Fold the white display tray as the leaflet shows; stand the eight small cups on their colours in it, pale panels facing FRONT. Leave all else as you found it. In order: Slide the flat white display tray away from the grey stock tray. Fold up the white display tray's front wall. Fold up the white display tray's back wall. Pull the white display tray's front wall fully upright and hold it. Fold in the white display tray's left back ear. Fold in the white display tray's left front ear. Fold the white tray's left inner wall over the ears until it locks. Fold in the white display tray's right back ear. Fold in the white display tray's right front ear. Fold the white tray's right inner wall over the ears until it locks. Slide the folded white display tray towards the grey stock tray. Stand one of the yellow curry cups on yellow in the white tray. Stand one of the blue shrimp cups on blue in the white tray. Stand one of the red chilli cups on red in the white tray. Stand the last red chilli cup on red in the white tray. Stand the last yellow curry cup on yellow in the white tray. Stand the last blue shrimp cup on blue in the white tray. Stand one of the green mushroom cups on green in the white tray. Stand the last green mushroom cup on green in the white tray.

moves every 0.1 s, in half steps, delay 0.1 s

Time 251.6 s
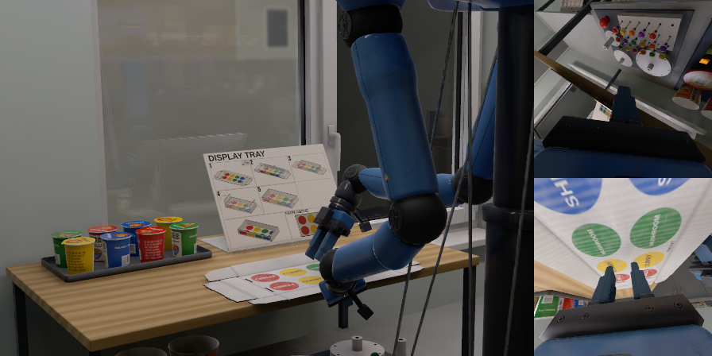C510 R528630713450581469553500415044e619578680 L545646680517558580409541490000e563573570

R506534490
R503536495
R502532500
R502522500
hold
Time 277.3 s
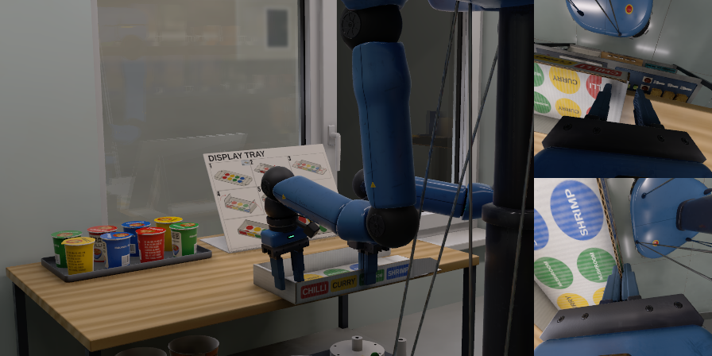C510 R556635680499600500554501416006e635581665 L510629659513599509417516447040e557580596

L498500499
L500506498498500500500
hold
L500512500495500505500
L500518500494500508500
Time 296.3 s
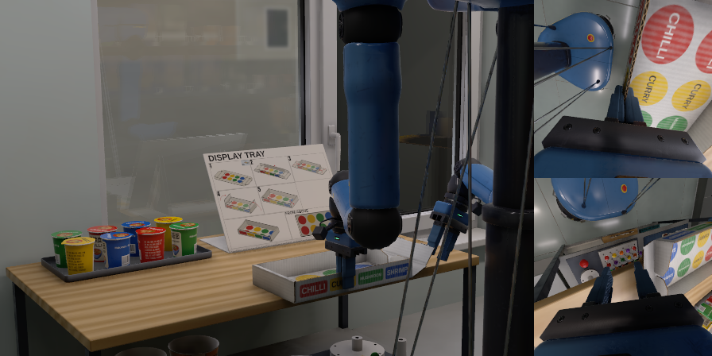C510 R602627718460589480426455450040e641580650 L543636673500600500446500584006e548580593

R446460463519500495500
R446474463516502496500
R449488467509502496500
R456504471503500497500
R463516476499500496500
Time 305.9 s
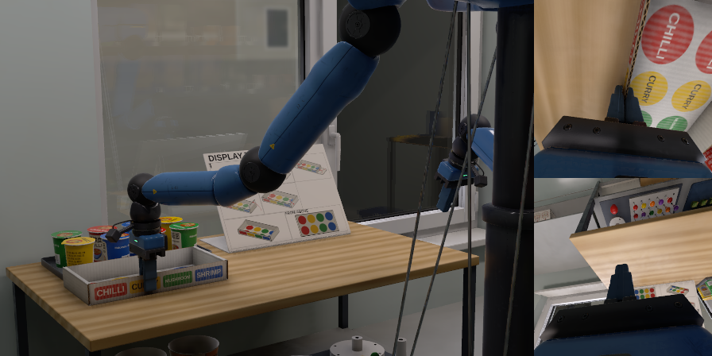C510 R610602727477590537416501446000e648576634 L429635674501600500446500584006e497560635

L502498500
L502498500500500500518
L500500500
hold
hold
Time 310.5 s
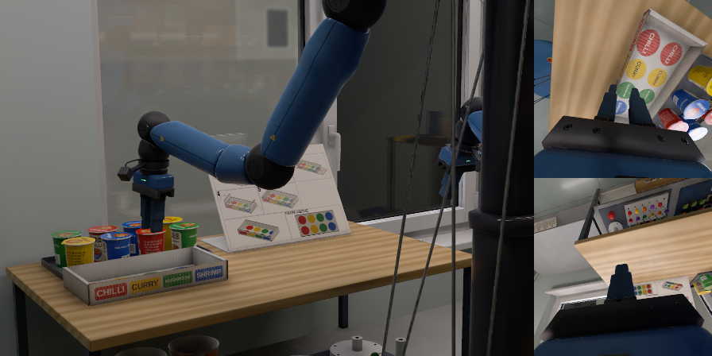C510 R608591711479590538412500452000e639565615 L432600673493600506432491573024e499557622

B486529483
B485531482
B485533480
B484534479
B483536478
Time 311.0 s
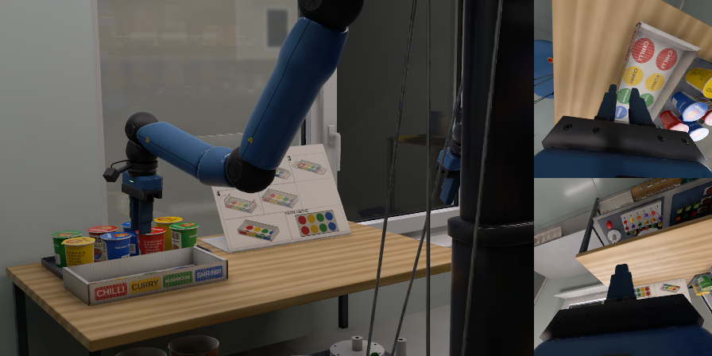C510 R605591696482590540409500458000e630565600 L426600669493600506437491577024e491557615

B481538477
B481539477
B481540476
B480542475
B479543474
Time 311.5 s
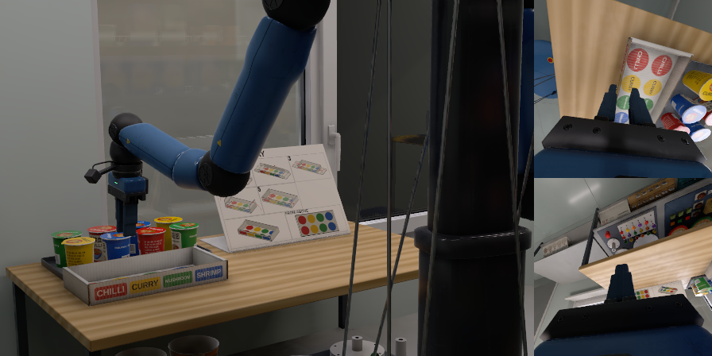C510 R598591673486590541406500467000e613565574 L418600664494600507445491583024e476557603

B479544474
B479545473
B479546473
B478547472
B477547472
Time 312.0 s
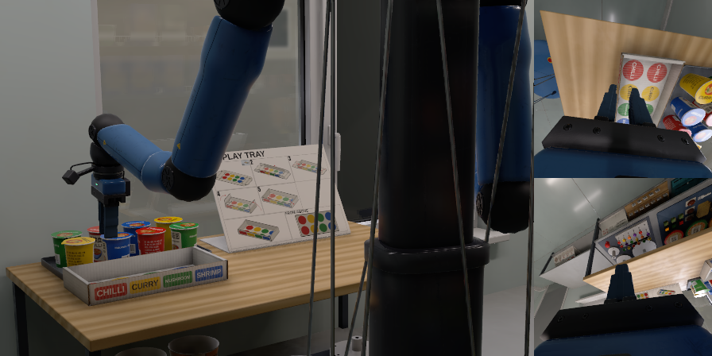C510 R589591650490590543403500477000e593565550 L408600660495600508454491588024e459557594

B477547472
B478548472
B478548471
B477548471
B477548472
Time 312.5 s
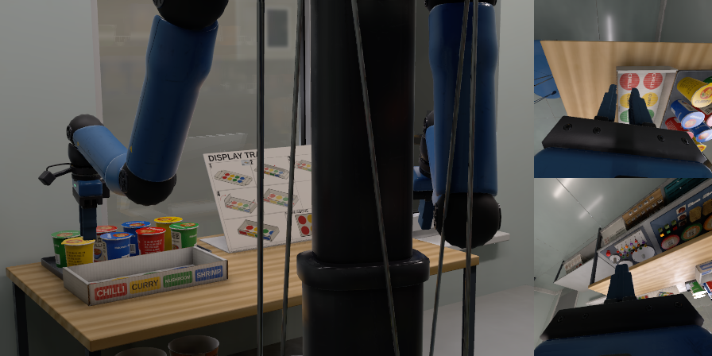C510 R576591627495590543401501488000e569565527 L398600657496600508464491593024e442557585

B478548472
B478547472
B478546472
B478546472
B479545473
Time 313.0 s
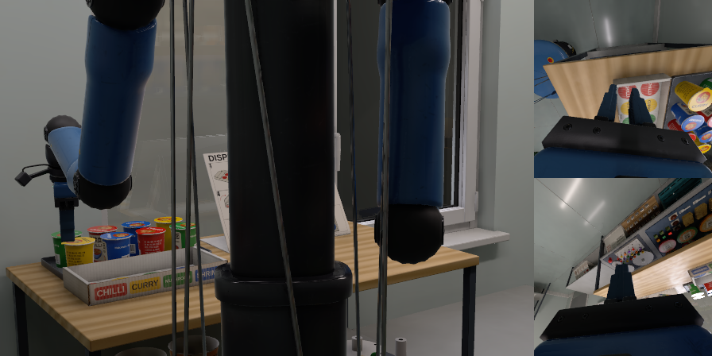C510 R561591606500590544400501499000e543565507 L388600655497600509474491596024e423557579

B479544474
B479543474
B480543474
B481541475
B481539477
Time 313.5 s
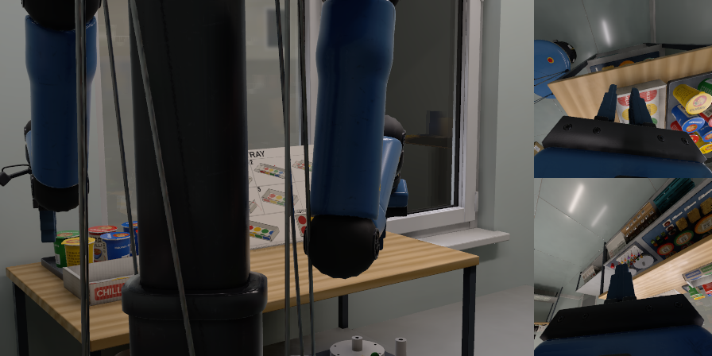C510 R546590588504590544400501509000e518565492 L378600654497600509484491598024e406557575

B481538478
B482537478
B484535479
B484533480
B485531481
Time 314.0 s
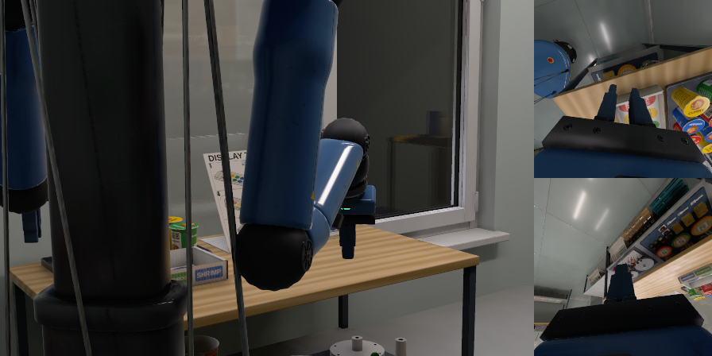C510 R531590574508590543401501517000e496565480 L370600654498600509492491599024e391557573

B486529483
B487527484
B488525485
B489523486
B490520488
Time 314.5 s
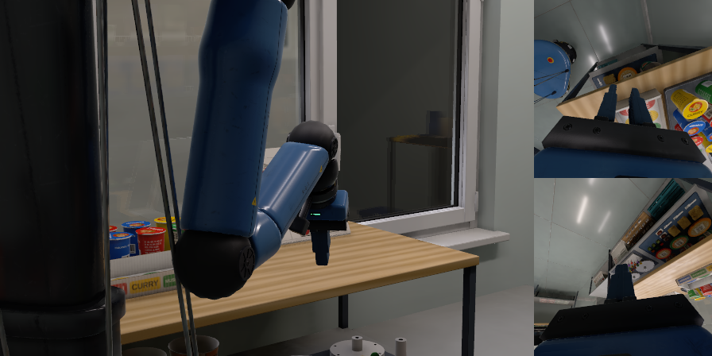C510 R520590565510590543403501523000e479565474 L364600655499600509498491600024e380557572

B491518489
B492516490
B493514492
B495511494
B496508495
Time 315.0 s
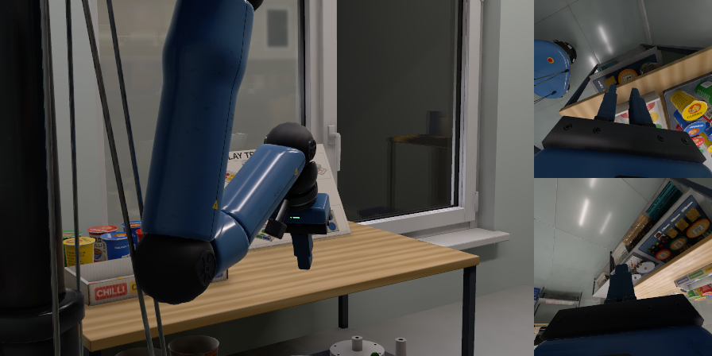C510 R514590560512590542403501526000e469565470 L360600655499600509501491600024e373557572

B497506496
B498504498
B499502499
B500503497
B500507493
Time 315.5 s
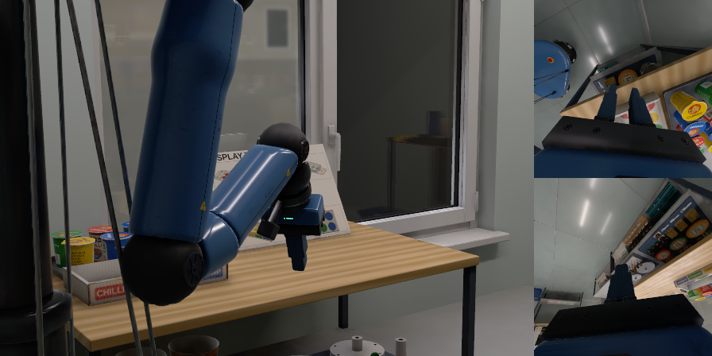C510 R512591559512590542404500527000e467565469 L360600655499600509503491600024e372557572

B500512488
B501517484
B501523480
B501527476
B501531471
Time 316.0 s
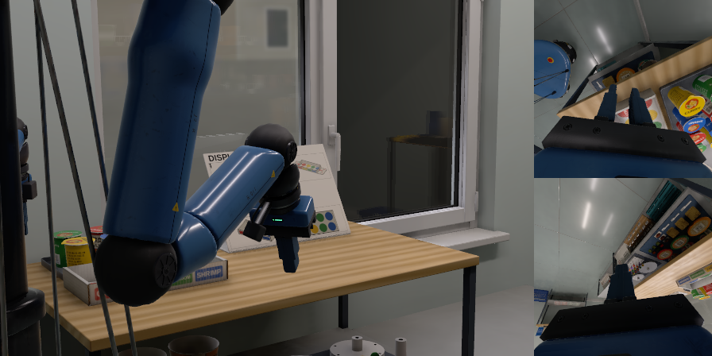C510 R507591556515590541406500534000e455565470 L361600663500600509509491599024e367557579

B502535467
B502540463
B502543460
B502546457
B503549454
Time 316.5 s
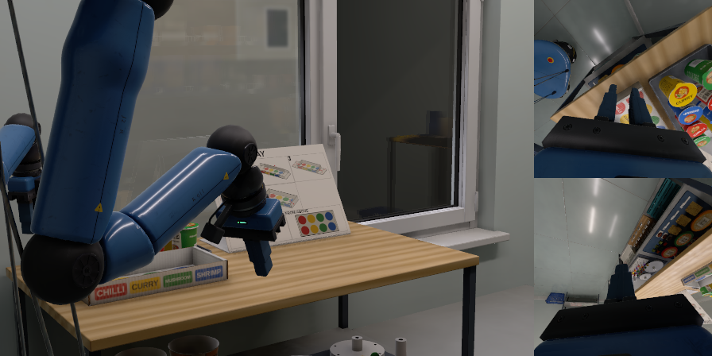C510 R494591551521590538412500547000e431565474 L366600678501600509524491597024e360557595

B504552452
B504554450
B503556448
B503557446
L500500500 B504559445
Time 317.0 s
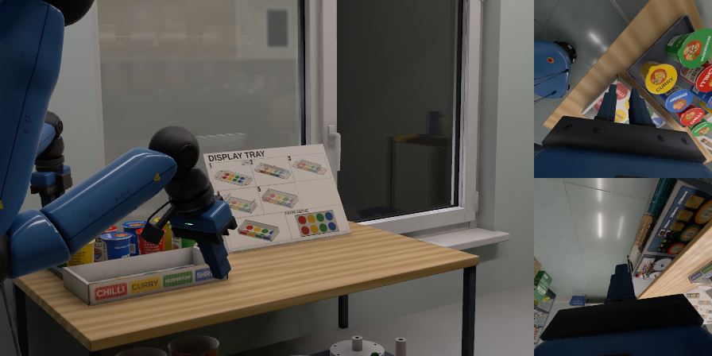C510 R476591548528590534423500563000e399565484 L375600698503600509542491590024e353557617

B504560445
B504559445
B504558445
B504559445
B504557447
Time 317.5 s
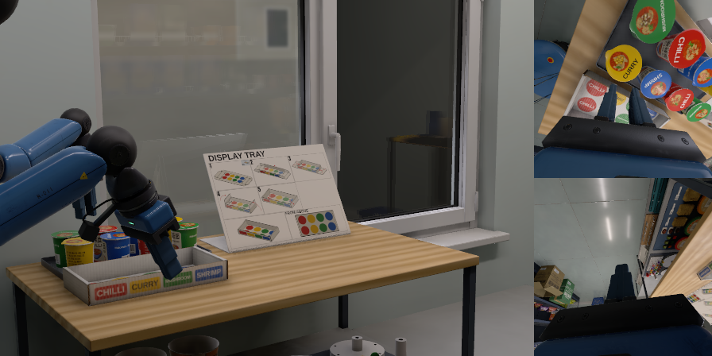C510 R457590549535590527438501578000e368565503 L389600717505600508560491579024e351557642

B504556448
B503554450
B503552451
B503549454
B503546457
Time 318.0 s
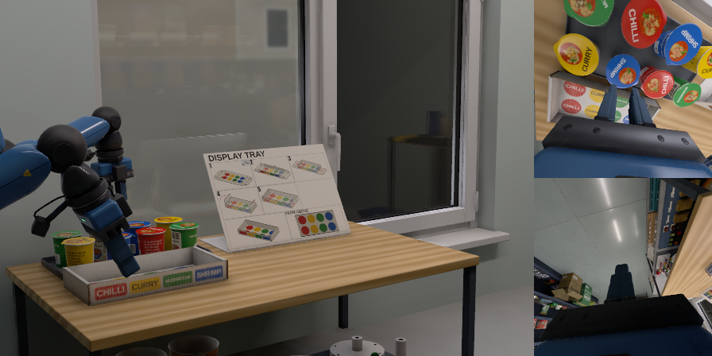C510 R440590553539590520454501589000e344565525 L406600730506600507574491566024e354557665

B502543461
B502539464
B501535467
B501531471
B501527475
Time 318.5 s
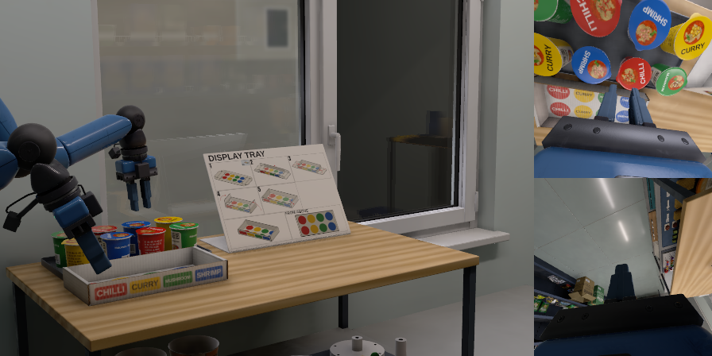C510 R429590558541590515465501594000e331565540 L417600738507600506582491557024e357557678

B501522479
B501517484
B500512489
B500507493
hold
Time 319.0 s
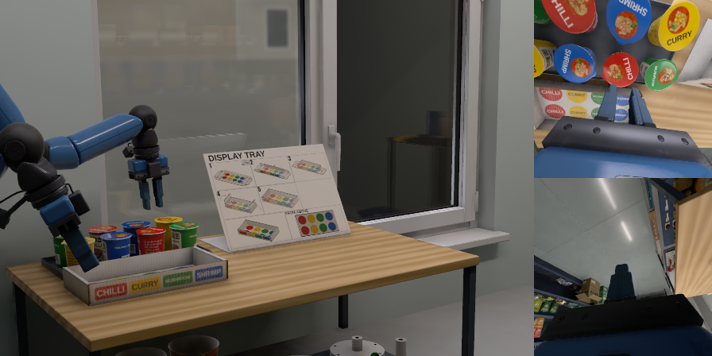C510 R424590561542590512471501596000e324565551 L424600741507600505586491551024e361557686

hold
hold
hold
hold
hold
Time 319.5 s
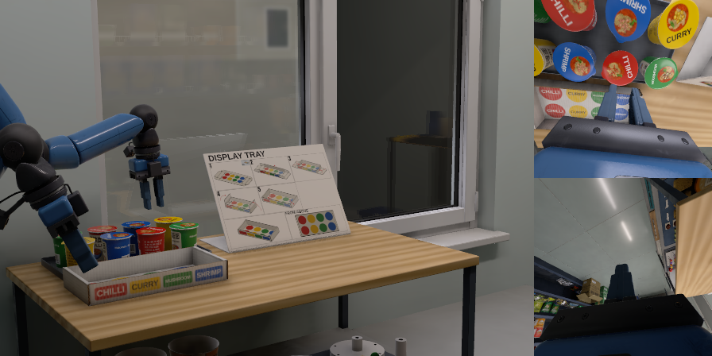C510 R424591560542590512472500596000e324565551 L424600741507600506586491551024e361557686

B500504500
B498514500
B497526500
B497533500
B497533500
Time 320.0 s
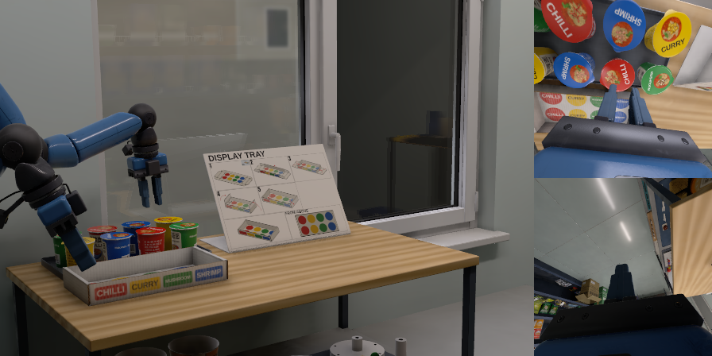C510 R421591568542590512472500596000e320565560 L421600749507600506586491551024e357557695

B497526500
B498514500
hold
hold
hold
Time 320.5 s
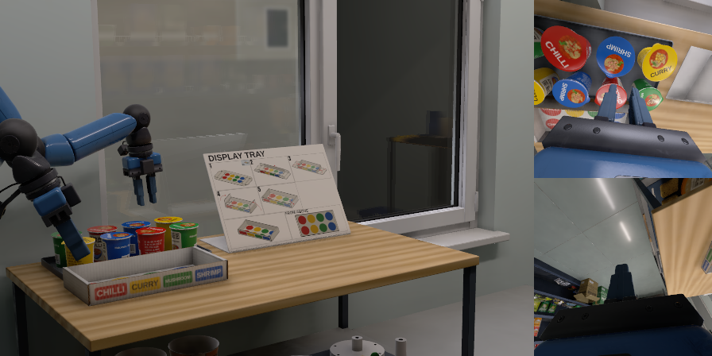C510 R418591576542590512472501596000e318565566 L418600756507600506586491551024e354557702

hold
hold
hold
hold
hold
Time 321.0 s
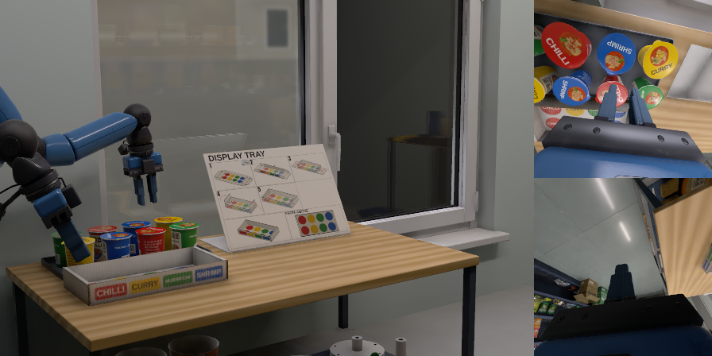C510 R417590577542590512472501596000e318565566 L418601757507600505586491551024e354557702

hold
L509502510500486498540
L513508530499472496540
L513512538499468496540
L513514536501468496540
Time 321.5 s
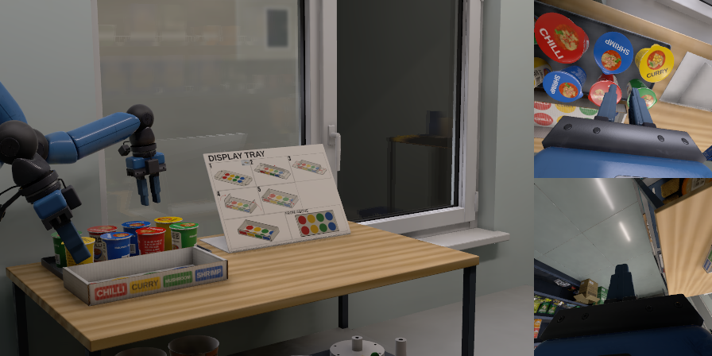C510 R418591575542590512472500596000e318565566 L420601760508599506578490562024e356556704

L514512534501468496540
L515510529501470496540
L517510529501470496535
L515514529499468496500
L514516532499468496500
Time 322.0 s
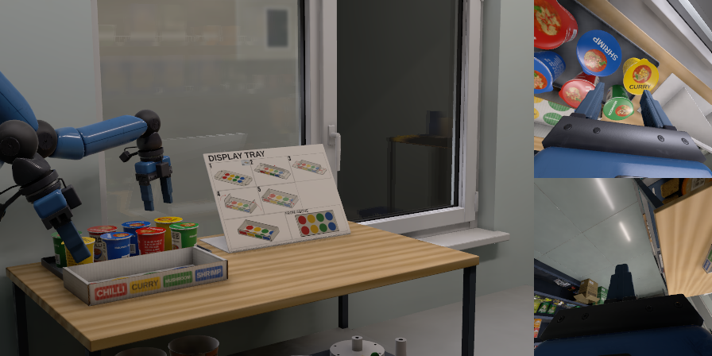C510 R418591576542590512472500596000e318565566 L425606770509599509553487584074e361550710

L512516532499468494500
L514516532501470494500
L513516528501472496500
L508510515500482498500
hold
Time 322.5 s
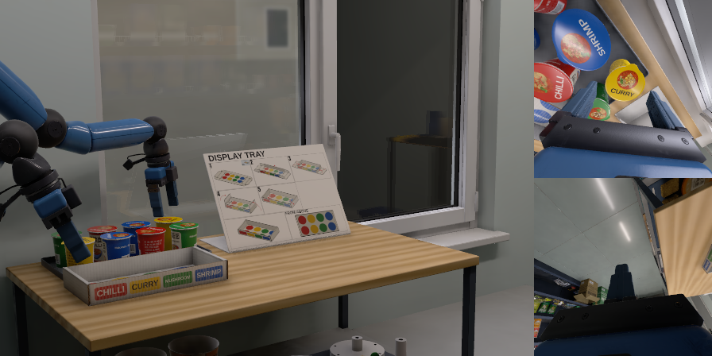C510 R418591576542590512472501596000e318565566 L428610777511599511530486595088e364545715

hold
hold
hold
hold
L501520506500502500500
L503542512500506500500
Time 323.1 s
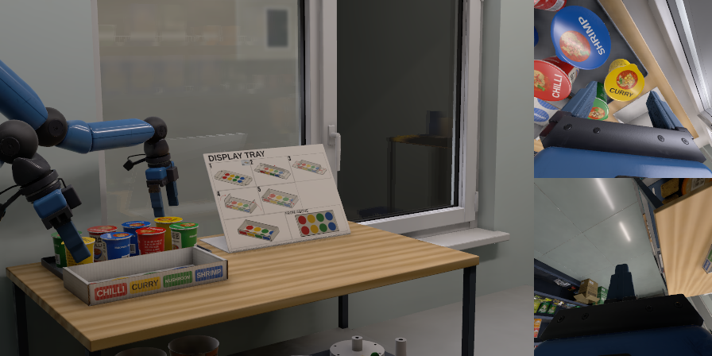C510 R418591576542590512472501596000e318565566 L428610777511599511529486595088e365543716

L504548509
L506542507
L503524503
hold
hold
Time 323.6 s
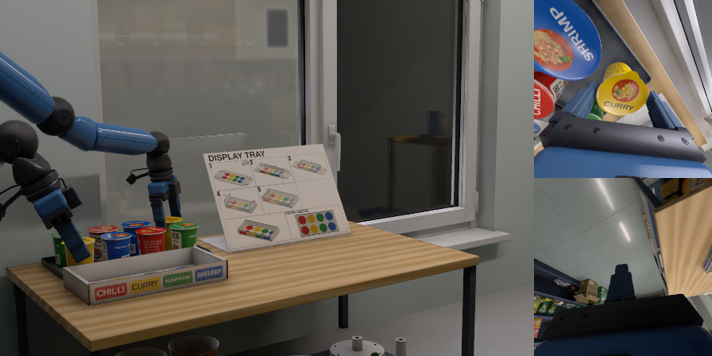C510 R418591576542590512472501596000e318565566 L429621779511599510531487594088e368538720

hold
L500500500
hold
L500500500500500500486
hold
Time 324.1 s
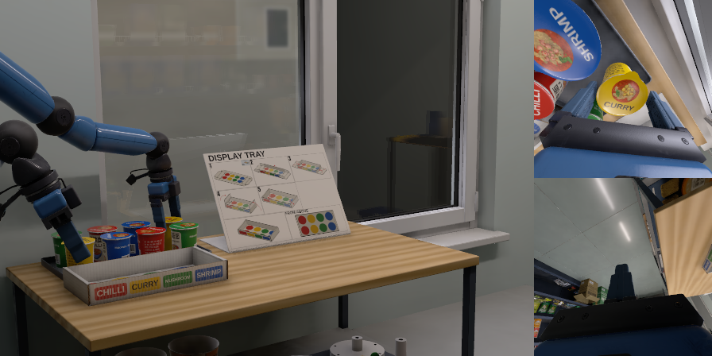C510 R418591576542590512472501596000e318565566 L429621779511599511531486594088e368538720

hold
hold
hold
hold
L500478500
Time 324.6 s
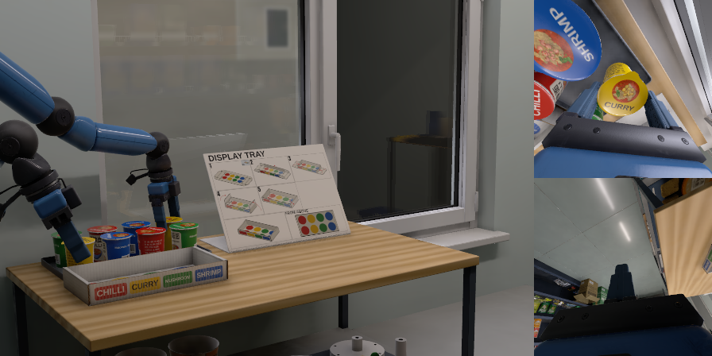C510 R418591576542590512472501596000e318565566 L429621779511599511531486594077e368538720

L495440497500502500496
L492412492500506500500
L492404485500512500500
L493412471500516500500
L488440441500518500500
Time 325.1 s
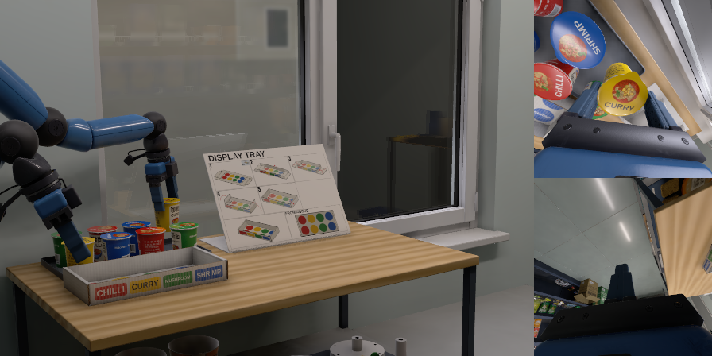C510 R418591576542590512472501596000e318565566 L428601777512599511537486592076e363546714

L482470416500518502500
L481488402499518502500
L480496398498516500500
L478500398498516500500
L478502398498516500500
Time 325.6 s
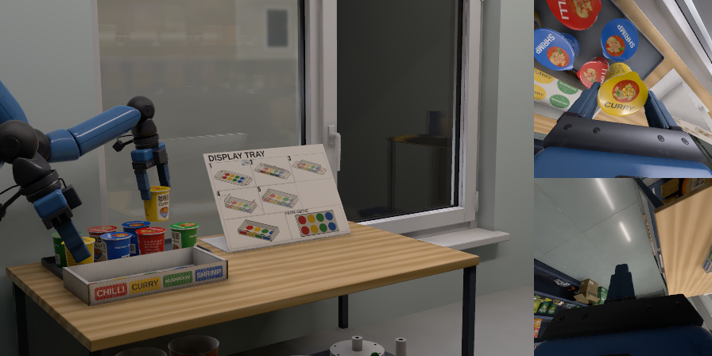C510 R418591576542590512472501596000e318565566 L422595753514599509551485585076e353559698

L479502400500516500500
L479502400500516502500
L478504398499516502500
L478504398498516500500
L478504398498516500500
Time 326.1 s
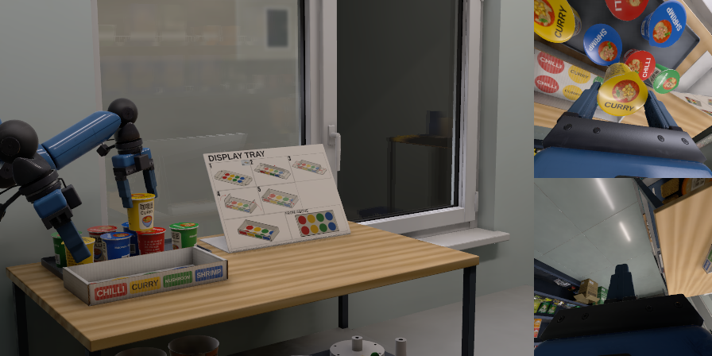C510 R418591576542590512472501596000e318565566 L416595726514599507563486576076e342566683

L478506398498516500500
L478506398498516500500
L482506414500512500500
L491504455500506500500
hold
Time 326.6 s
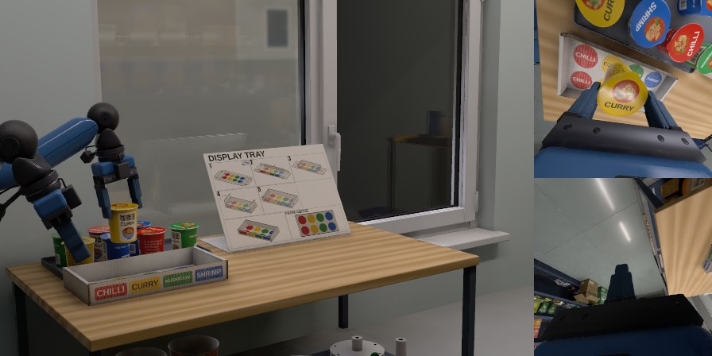C510 R418591576542590512472501596000e318565566 L410596701515599505572485567076e331569675

hold
L500500502
hold
L500514498
L499554496
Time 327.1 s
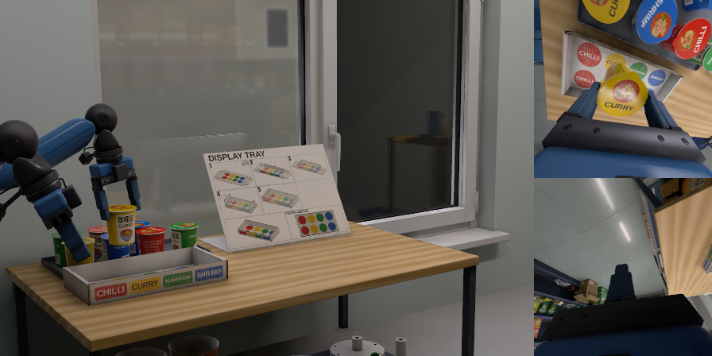C510 R418591576542590512472501596000e318565566 L411597701515599505573486567076e331569675

L498586499
L498594499
L500582500
L502558501
L502534501
